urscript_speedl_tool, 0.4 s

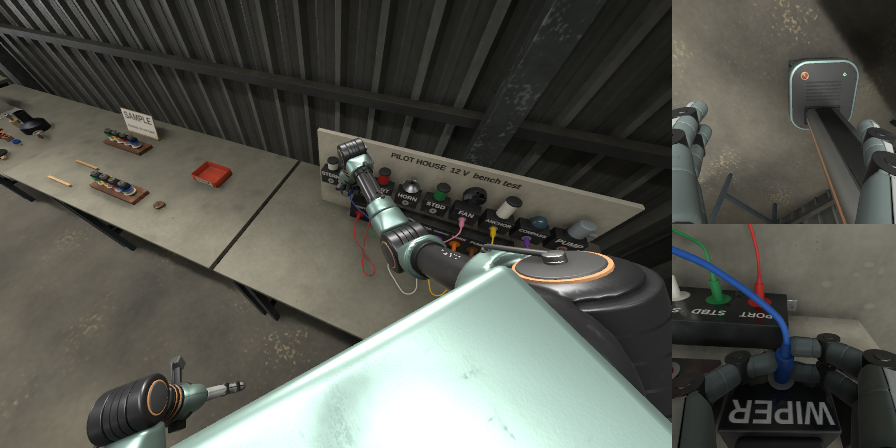R 64 625 616, 7 96 26, -96 0 27, 6, tips 0 -13 128, 12 10 130, -12 11 130. L -301 667 -18, 1 100 0, 93 -1 36, 126, tips 0 75 145, 12 -74 147, -12 -74 147. Base. Head -26 53. Camera 799, 0 80 60, 100 0 0

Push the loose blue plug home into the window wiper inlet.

speedl(in_tool([-0.013, -0.001, 0.000, 0.00, 0.00, 0.00]), a=5) # right
rq_move(255) # right
set_thumb([0.000, 0.000, 0.000]) # right
set_index([0.000, 0.000, 0.000]) # right
set_middle([0.000, 0.000, 0.000]) # right
speedl(in_tool([-0.001, -0.001, 0.000, 0.00, 0.00, 0.00]), a=5) # left
rq_move(0) # left
set_thumb([0.000, 0.000, 0.000]) # left
set_index([0.000, 0.000, 0.000]) # left
set_middle([0.000, 0.000, 0.000]) # left
set_base([-0.001, 0.001, 0.001])
set_head([0.00, 0.00])
